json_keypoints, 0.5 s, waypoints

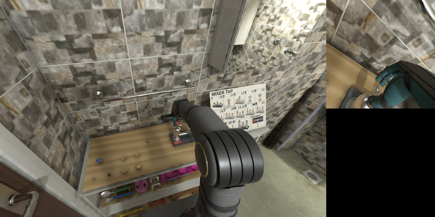R 502 -62 156, 0 0 -100, 97 -26 0, 33, tips 12 15 105, 20 61 105, 5 61 105. Camera 22 136 668, 75 -21 -63, -27 -96 0
{"arm": {"points": [501.8, -61.9, 275.6, 475.8, -55.2, 155.6, 527.4, -69.0, 155.5], "thumb": [12.4, 15.2, 104.5], "index": [19.8, 60.9, 105.4], "middle": [5.3, 61.3, 105.0]}}

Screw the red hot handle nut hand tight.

{"arm": {"points": [477.8, -65.1, 275.2, 453.3, -58.7, 155.2, 502.1, -71.9, 155.2], "thumb": [13.2, 18.3, 104.5], "index": [20.0, 60.5, 105.0], "middle": [5.4, 60.6, 105.0]}}
